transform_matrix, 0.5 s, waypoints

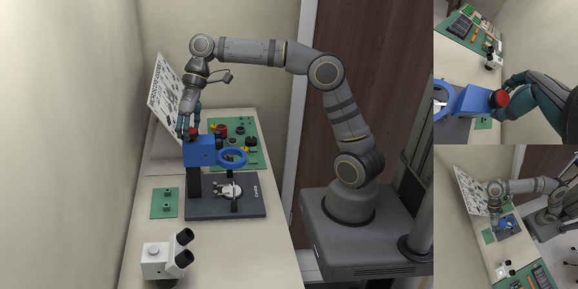R 497 -80 1062, 0 -1 -100, 50 86 -1, 47, tips 13 9 105, 20 68 105, 5 69 105. Base. Camera 468 766 1597, -4 -82 -57, -100 6 -2
matrix: -0.863 0.504 0.003 0.497 0.504 0.863 -0.009 -0.080 -0.007 -0.006 -1.000 1.062; gripper: 0.047; thumb: 0.013 0.009 0.105; index: 0.020 0.068 0.105; middle: 0.005 0.069 0.105
base: 0.000 0.000 0.000

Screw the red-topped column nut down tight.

matrix: -0.995 0.095 -0.003 0.497 0.095 0.995 -0.005 -0.081 0.002 -0.005 -1.000 1.061; gripper: 0.033; thumb: 0.013 0.014 0.105; index: 0.020 0.059 0.105; middle: 0.005 0.060 0.105
